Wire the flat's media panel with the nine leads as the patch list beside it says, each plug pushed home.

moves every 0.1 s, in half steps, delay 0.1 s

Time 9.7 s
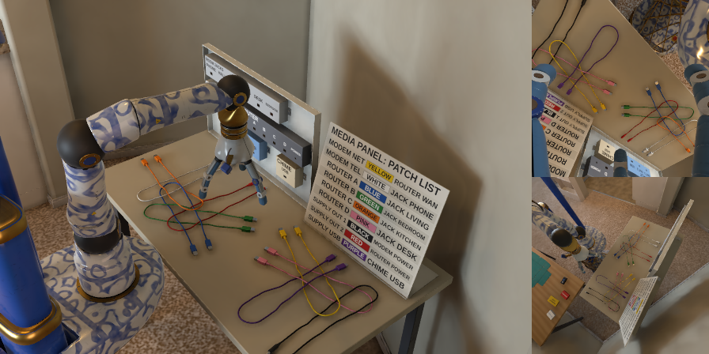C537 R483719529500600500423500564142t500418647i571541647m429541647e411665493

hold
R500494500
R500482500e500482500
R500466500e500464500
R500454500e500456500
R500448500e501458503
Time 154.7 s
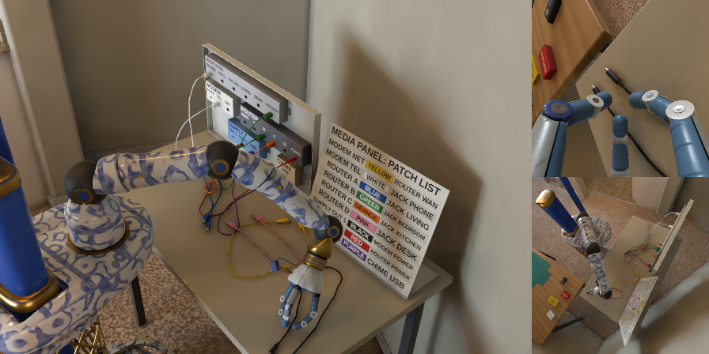C537 R515801495460571442539571559023t500481647i517510647m483510647e474711544

hold
R484508477
R468516456
R468524456
R477530468
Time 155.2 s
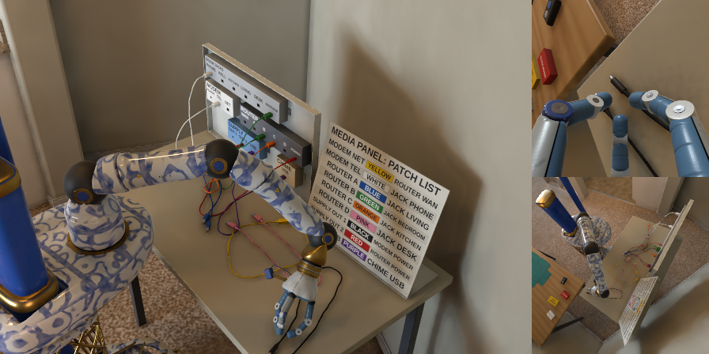C537 R511804489460571442540570559023t500481647i517510647m483510647e474709542

R487530483
R495524493
R498514496
hold
Ri501504502m499505501
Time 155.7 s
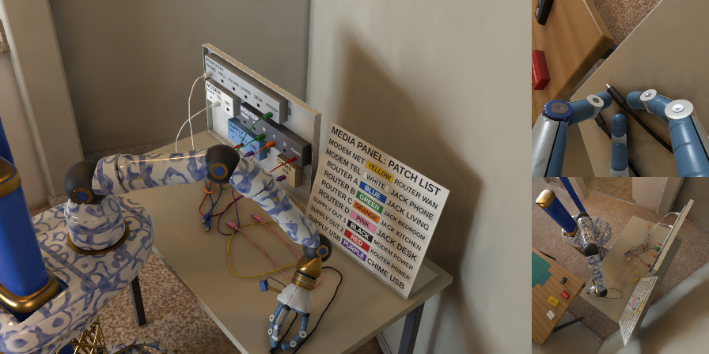C537 R508810486461571442540570559020t500481647i516507646m484507646e474711540

Ri501507503m499507502
Rt500502500i491500501m509500501
Ri485495492m514495493
Ri486495492
Ri492498495m506499496
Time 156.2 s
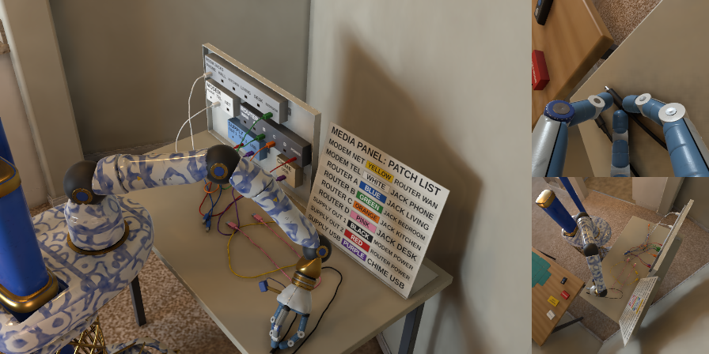C537 R508810486461571442540570559009t500482647i508505644m491505645e474711540

Rm504502499
Ri493500497
Ri492499496
hold
hold
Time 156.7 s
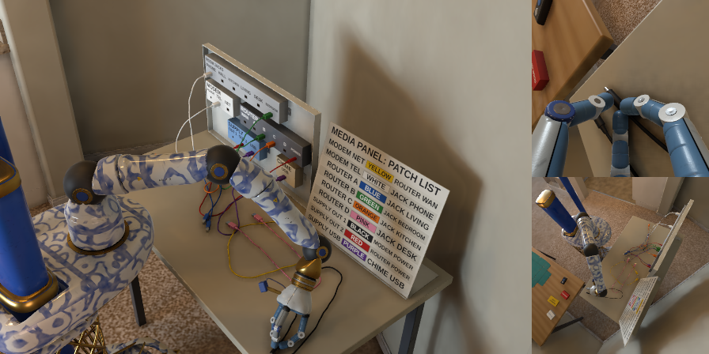C537 R508810485461571442540570559008t500483647i507504643m490506644e474711540

hold
Ri488492491m513492492
hold
Rm513493492
Ri488498493m511499494
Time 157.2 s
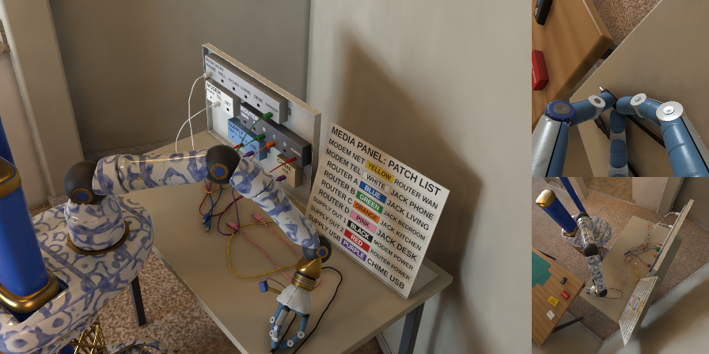C537 R508810486461571442540570559006t500482647i507500641m491501643e474711540

Rt500501499i488500493
hold
Rt500502498i488499493
hold
hold
hold
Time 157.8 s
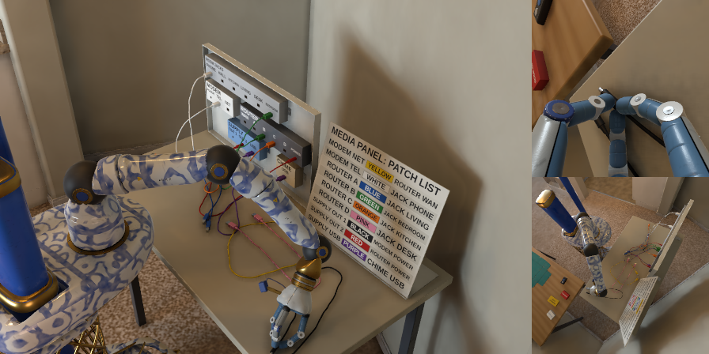C537 R508810485461571442540570559005t500484645i507500641m491501643e474711540

R499466502500494500500
R495432504500488500500
R479418525500482500500e470400524
R464420551502476501500e457388542
R450430575502472501500e446392561
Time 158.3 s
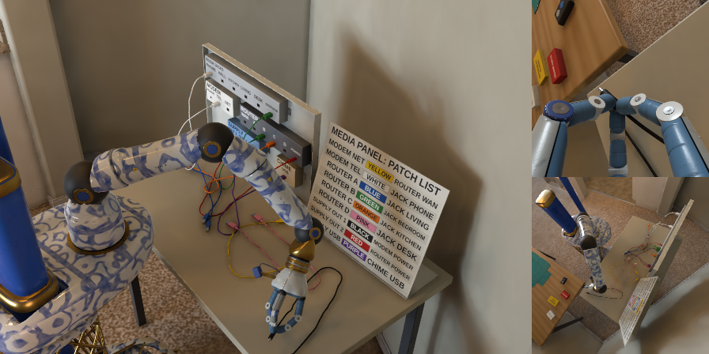C537 R505796489468571438534570563005t500484645i507500641m491501643e470698543

R439446594502470501500e438404568
R435458604502470501500e435420564
R437466605501474503500
R439470606501474503500
R440470608501474503500
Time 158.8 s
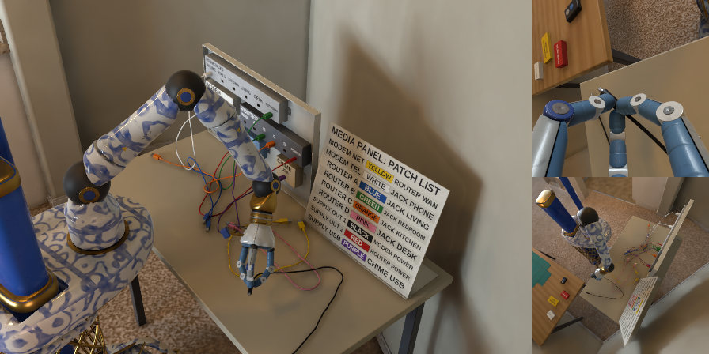C537 R490783515486572433515569571005t500484645i507500641m491501643e453673560

R438472607501476503500
R438474607501476503500
R438474607499474502500
R434476605499474502500
R432478602499474502500
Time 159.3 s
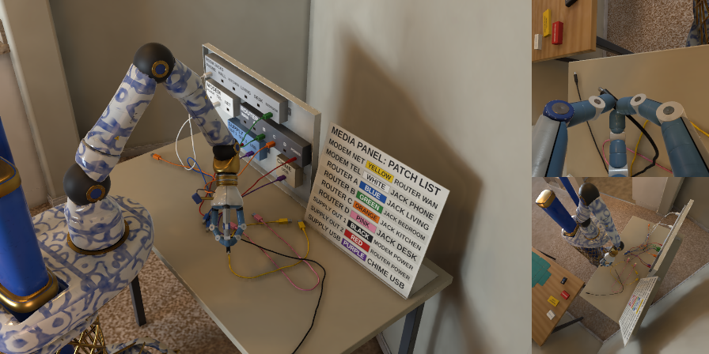C537 R474776544503573431496569572005t500484645i507500641m491501643e435660572

R426476600499470502500
R420478594499468502500
R415480591499468502500
R412482588499464502500
R410486587499460502500
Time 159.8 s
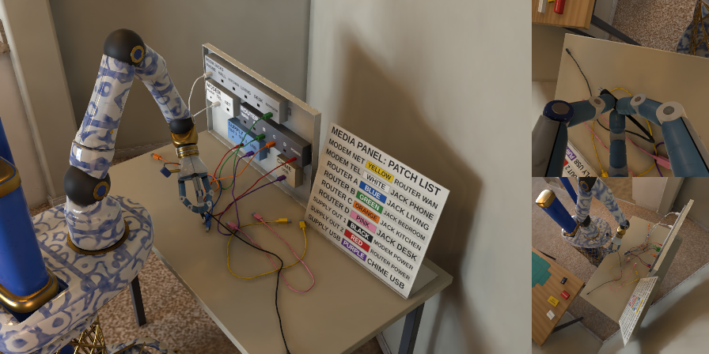C537 R453770570524572435475569568005t500484645i506500641m491501643e417654577

R411492589501454503500
R414496593501450503500
R425504598502444501500
R439512606502438501500
R461518611502436501500
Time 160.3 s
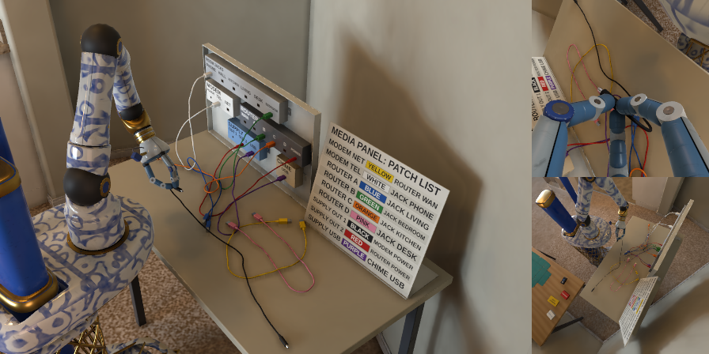C537 R432769596551572454446569548005t500484645i506500641m491501643e403653582

R481520616503436502500
R501522618502438504500
R514520619501440503500
R528518616502446501500
R537516616503450502500
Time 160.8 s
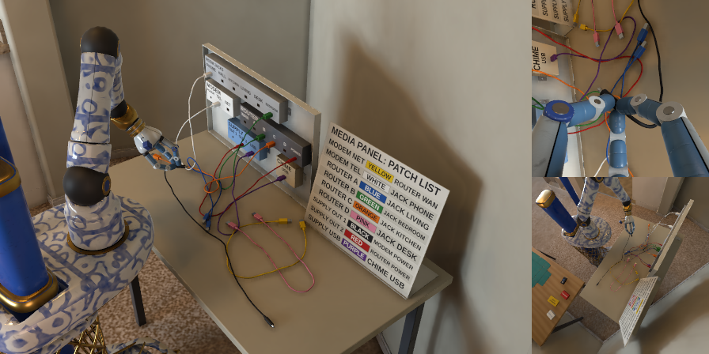C537 R431774629567574488427568511005t500484645i506500641m491501643e399659592

R544514616503452502500
R548512613503456502500
R551514611503458502500e537530524
R556518611503458499500
R559522606503460499500
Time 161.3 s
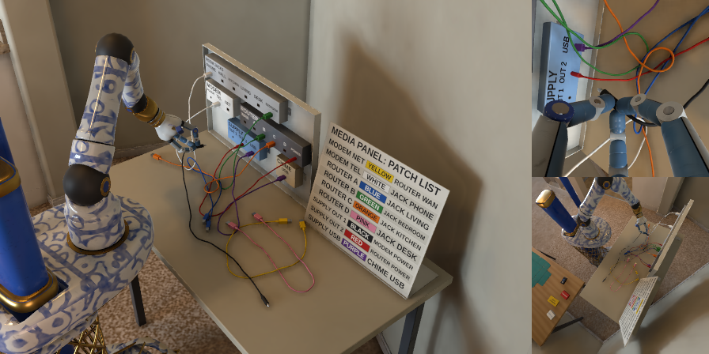C537 R444778660564575515427566481005t500484645i506500641m491501643e406666599

R559528601503464502500
R558536584503468502500
R554544566503474499500
R544546548503480499500
R532542532503486499500
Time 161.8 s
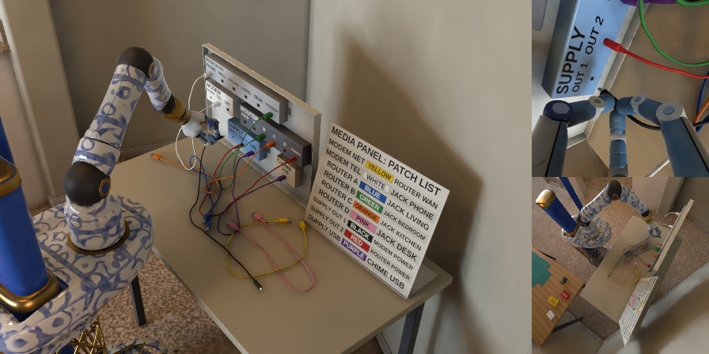C537 R458788683557575533435566461005t500484645i506500641m491501643e415679607

R519526516503492499500
R509508505
hold
hold
hold
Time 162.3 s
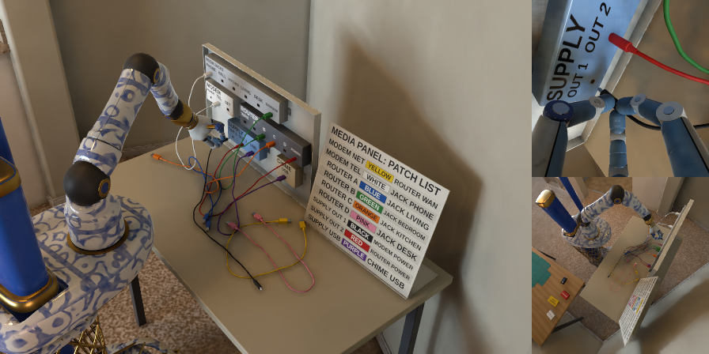C537 R461793687555575536437566459005t500484645i506500641m491501643e418685610

R509500505496496507500
R516498512492494514500
R519496511494496510500
R512498507
R506498506
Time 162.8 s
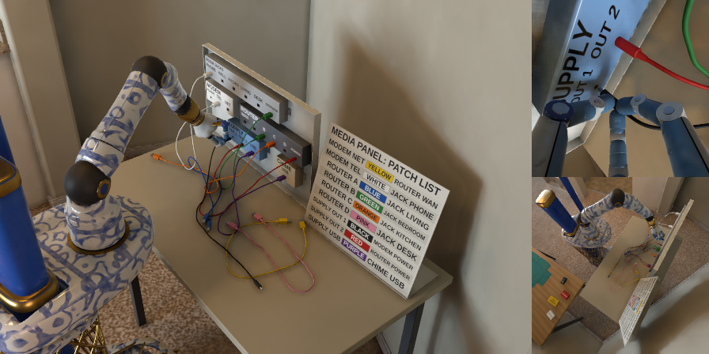C537 R464793688549580534434560454005t500484645i506500641m491501643e423686608

R508496507
R512496507
R514496508
R515496511
R518496513t500499502
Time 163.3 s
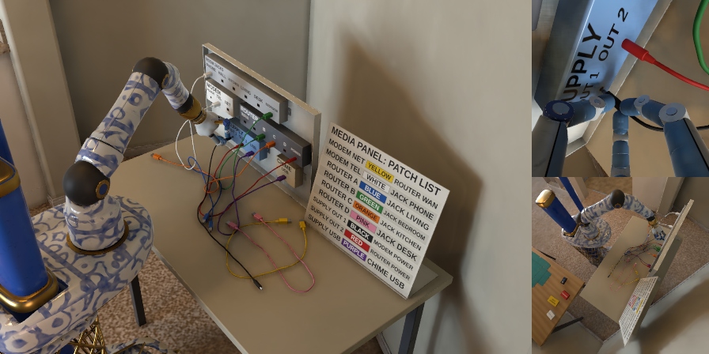C537 R465792690549580534434560454007t500484645i507505642m491506644e424687608

R520498514i487492491m510493493
R521498515i487491491
R521498512i487490491m511491493
hold
hold
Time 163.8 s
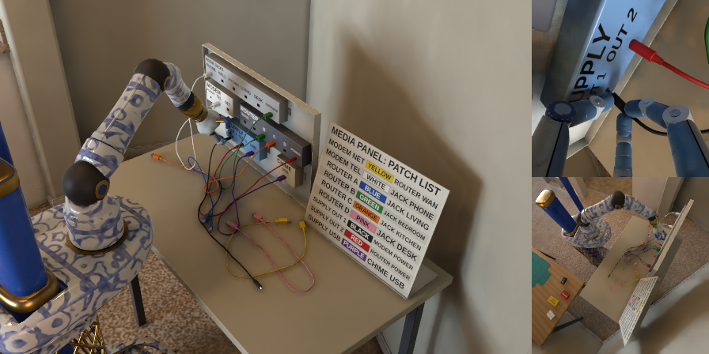C537 R466791691548581534434559454013t500483647i507510643m491511644e426688608

hold
hold
hold
hold
hold
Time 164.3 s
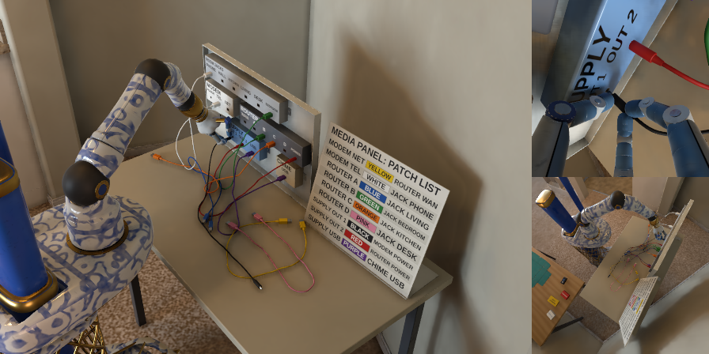C537 R466791691548581534434559454014t500483647i507511643m491512644e426688608

hold
R509504501
R500506493
R495508493
R491506492
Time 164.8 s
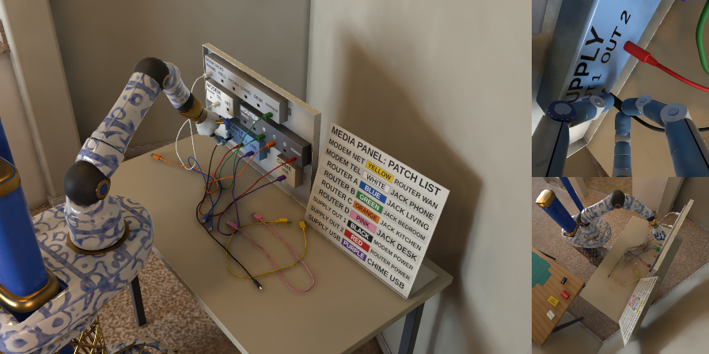C537 R466792689549580534434560454009t500483647i508505642m492507643e425687608

R484504488i487496492m511495494
R479502484i488499494m511498495
R487498490t500499499
hold
hold
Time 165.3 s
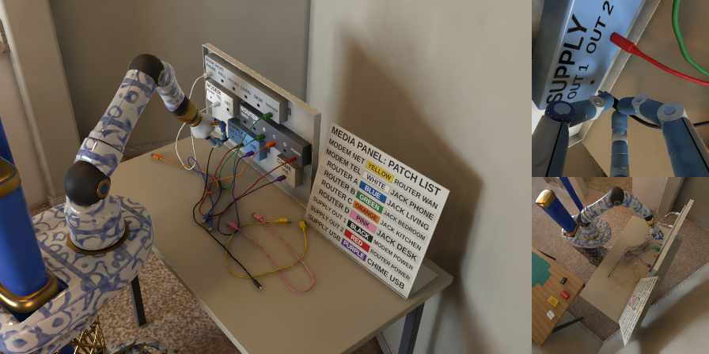C537 R462792687549580535435560454007t500483647i507502642m491504643e422685608

hold
R498500499
R502498501494504506500
R509492505488510516500
R509492505489510519500
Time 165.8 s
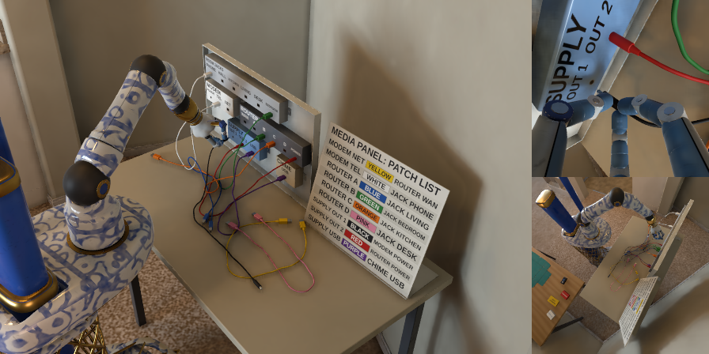C537 R462792687547582531432557454007t500482646i507502642m491504643e423685608

R503496502
hold
R500498500500500500500
hold
R500500500
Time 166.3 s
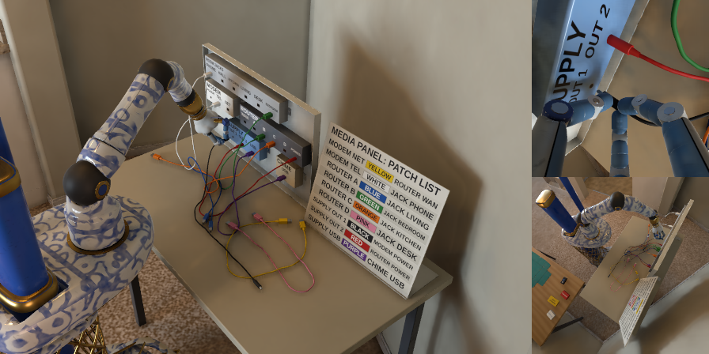C537 R463792687543586526426550455007t500482646i507502642m491504643e428688607

hold
R503500502502502497500
R507500504504504493500
R506500506
R506498506
R509498505
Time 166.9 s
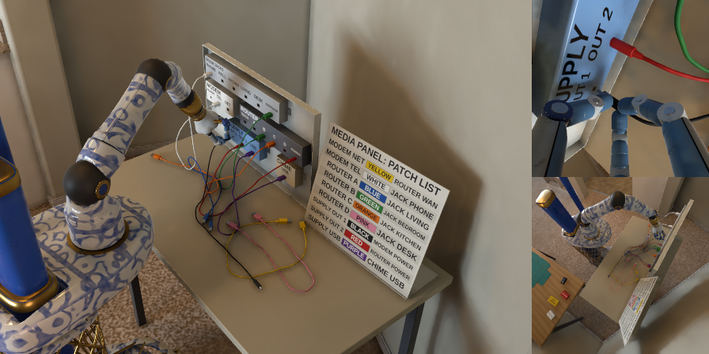C537 R464792688546585527427553457007t500482646i507502642m491504643e426688608

R509498505
R509496508
R511496509
R514496508t500501500
R516496509
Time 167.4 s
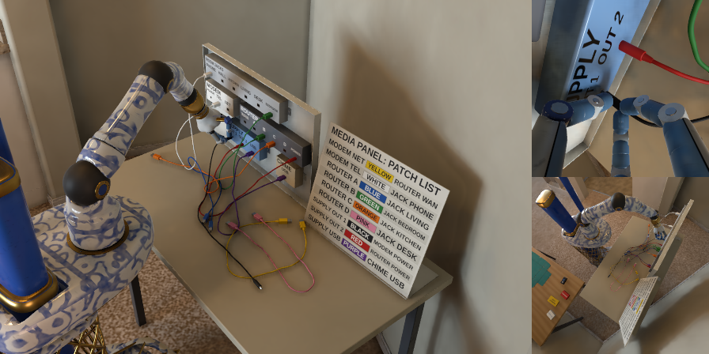C537 R466791690546585527427553457008t500482646i507505643m492506644e427690608

R516496509i488494492
R517498510i488492492m510492494
Rm510491493
hold
Rt500498502
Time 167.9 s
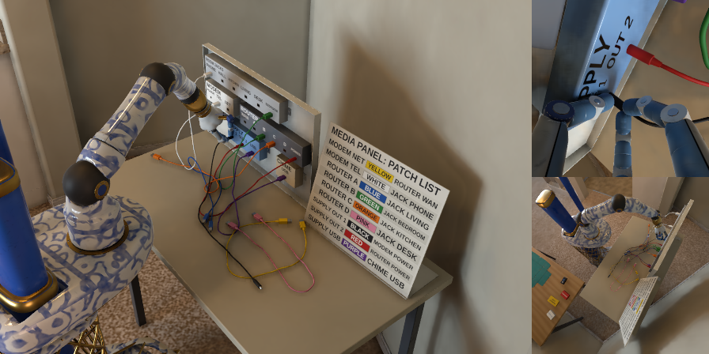C537 R467791691545585527427553457009t500484646i507507643m492508644e428691608

Rt500498501
Rt500498501
Rt500496501i503502499m495503499
Rt500494501i506504499m494504499
Rt500492501m494504499
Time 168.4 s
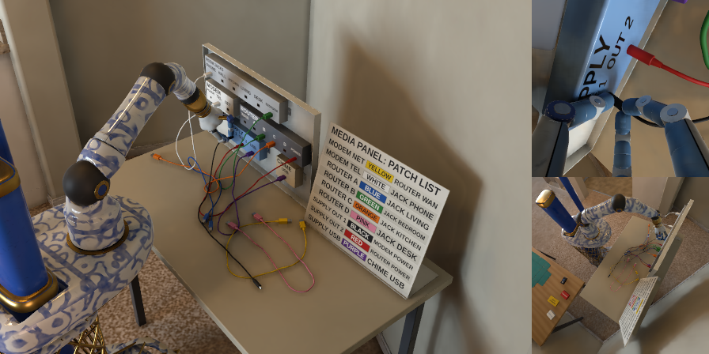C537 R467791691546585527427553457010t500483647i508507643m491508644e428691608

Rt500489502i506504499m493504500
Rt500486502i507504500
Rt500484504i505502501m498501501
Rt500483504i503501501
Rt500482505
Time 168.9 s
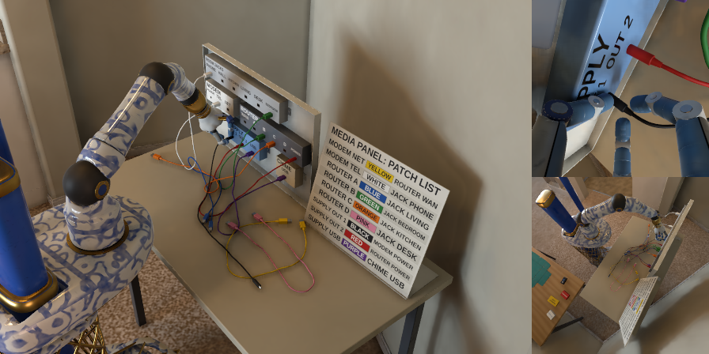C537 R467791691546584528428554457024t500482646i516512642m483513643e428691608

Rt500483505
Rt500485505
Rt500486504
Rt500488504
Rt500488503
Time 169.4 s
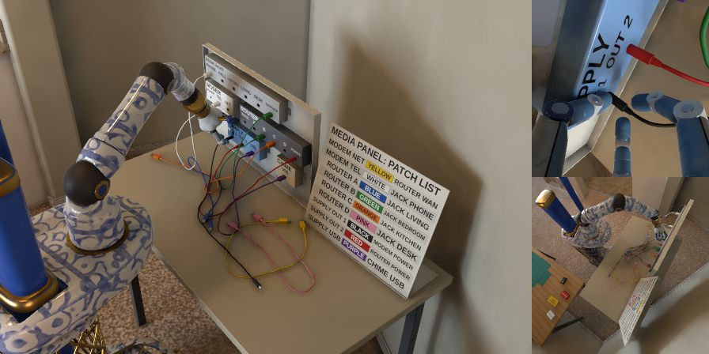C537 R467791691546584528428554457025t500481648i517512643m484513644e428691608

R510494503499502502500t500489502
R492474493500504500500t500489502
R474448480502508497500t500490501
R450430462503512490500t500495499
R434424450506514485500t500505498i499499501m500499501e438418471
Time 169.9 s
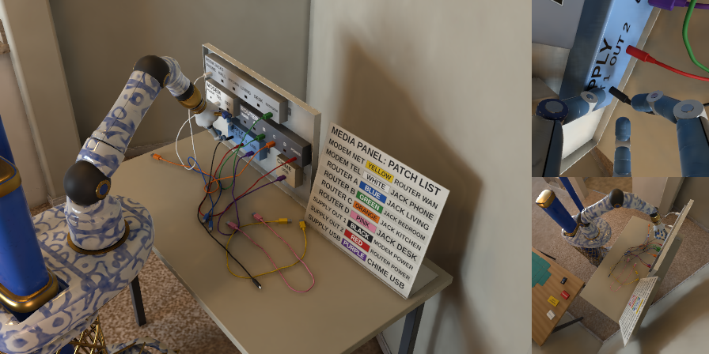C537 R464783688550583527427556461031t500472649i517512643m484513644e425685607

R426418444506514482500t500508499i499498503m500498502
R429418436506516482500t500507499i498497502m500497502
R433426424507520481500t500505499i499498502
R439436414505524480500i500499501m500498501
R452450400504528481500
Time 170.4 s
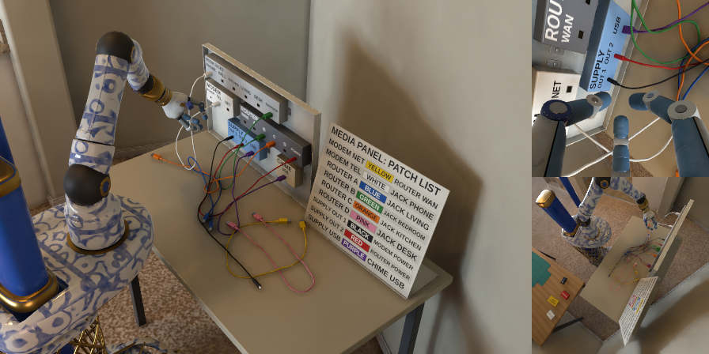C537 R445762671566571525433571476023t500480647i516510645m484510646e407664597

R466468388502532485500i500500501
R482486379498534487500
R500500377498536492500
R520514382498540499500
R536526387496542507500
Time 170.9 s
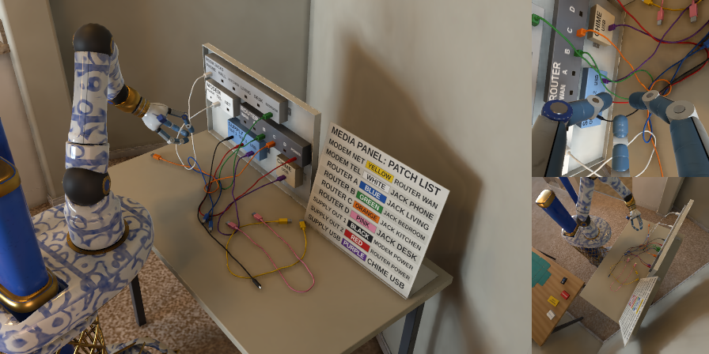C537 R440756639578562505438578497022t500481646i517510647m483510646e397654586

R552536394497542512500
R562542397498540515500
R564546401498538515500
R561546403498536511500
R557546401499534506500
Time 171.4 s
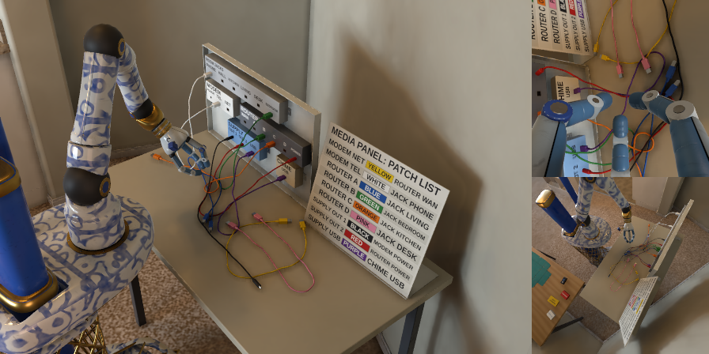C537 R455768610567570477433571520022t500481646i516510647m483510646e404653583

R553544397498534503500
R549542396496534500500
R547542395495532497500
R549542396498530496500
R551542396500532496500
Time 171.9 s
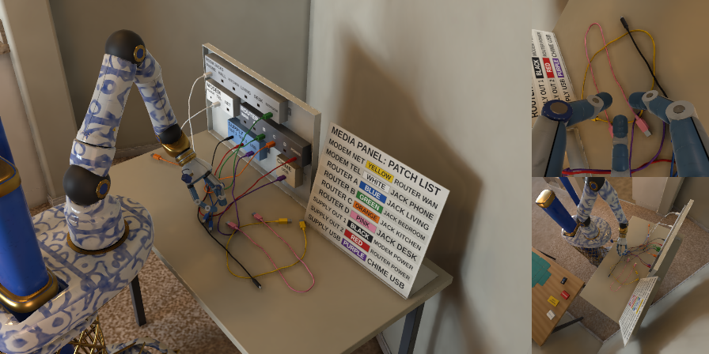C537 R469780581556570456442571538022t500481646i516510647m483510646e415658586

R552542398502532497500e562532501
R553544404504532498500
R551548416505528499500
R541550434504524500500
R530552457503518499500
